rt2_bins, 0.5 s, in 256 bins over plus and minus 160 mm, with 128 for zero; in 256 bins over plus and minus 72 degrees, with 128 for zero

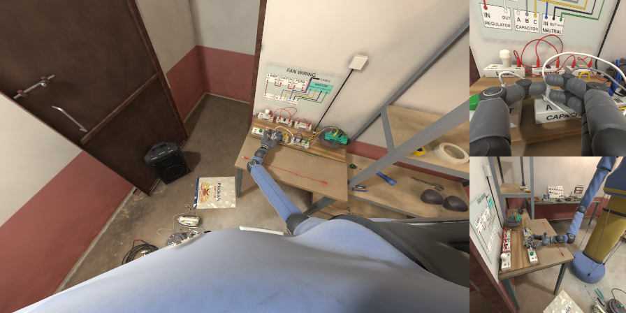R 872 -376 852, 80 -60 -8, -60 -80 3, 0, tips 0 -14 157, 15 5 160, -15 13 159. Base. Camera 121 -9 1736, 54 -4 -84, -8 -100 0

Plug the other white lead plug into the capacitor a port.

0 130 127 136 128 128 128 255 128 124 131 128 130 130 128 131 130 128 128 128
